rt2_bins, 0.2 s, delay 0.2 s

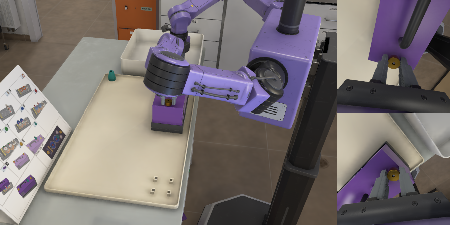R 444 -100 998, 0 0 -100, -30 -95 0, 27. L 382 136 999, 0 0 -100, -92 -39 0, 27. Base. Camera -8 1078 1742, 30 -73 -62, -92 -40 2

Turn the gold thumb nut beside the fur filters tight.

0 128 128 128 128 128 44 255 128 128 128 128 128 49 255 128 128 128
